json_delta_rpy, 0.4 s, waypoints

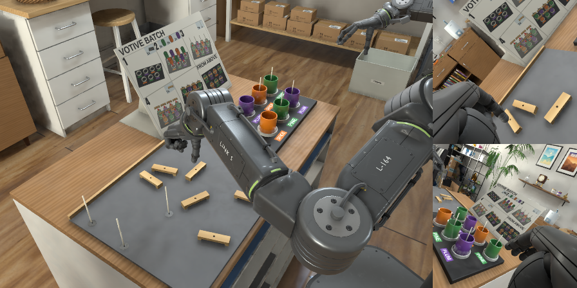R 519 -256 187, -3 44 -90, 59 73 34, 81, tips 13 -10 103, 18 89 104, 3 90 105, -11 90 102, -24 88 86. L 405 499 151, 0 -1 -100, -99 -10 0, 21, tips 12 -16 105, 13 -63 105, 5 -36 62, -8 -34 55, -18 -33 50. Base. Camera -129 807 662, 63 -46 -62, -59 -81 1

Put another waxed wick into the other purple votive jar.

{"right": {"position": {"x": 0.0, "y": -0.1, "z": 0.0}, "index": {"index_x": 0.1, "index_y": 0.0, "index_z": 0.0}}, "left": {"position": {"x": -21.8, "y": 75.3, "z": -23.8}, "rotation": {"roll": 0.5, "pitch": 0.1, "yaw": 0.1}, "thumb": {"thumb_x": 0.1, "thumb_y": -0.7, "thumb_z": -0.7}, "index": {"index_x": 0.1, "index_y": 0.5, "index_z": -0.4}, "middle": {"middle_x": -0.3, "middle_y": 0.1, "middle_z": -0.4}, "ring": {"ring_x": -0.1, "ring_y": 0.0, "ring_z": -0.4}, "little": {"little_x": 0.2, "little_y": 0.0, "little_z": 0.1}}, "base": {"forward": -0.1, "left": 0.1, "turn_left": 0.0}}
